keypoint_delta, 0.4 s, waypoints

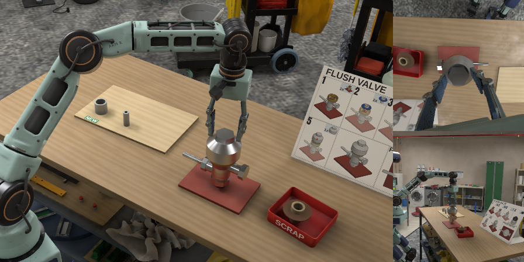R 118 828 1047, 0 100 0, -97 0 25, 64. Base. Camera 1038, 3 62 78, 100 -5 0

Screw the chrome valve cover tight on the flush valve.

R500500500491500565510500434 B500500500
